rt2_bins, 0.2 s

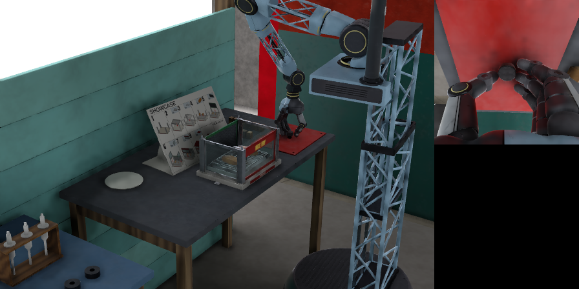R 424 -218 35, 0 0 -100, 99 -11 0, 33, tips 0 -29 175, 30 29 177, 0 27 177, -30 28 177. Base. Camera -717 2552 1275, 45 -80 -40, -87 -49 0

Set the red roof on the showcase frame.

0 129 128 126 128 129 128 206 128 123 130 128 130 129 128 129 129 128 130 129 128 128 128
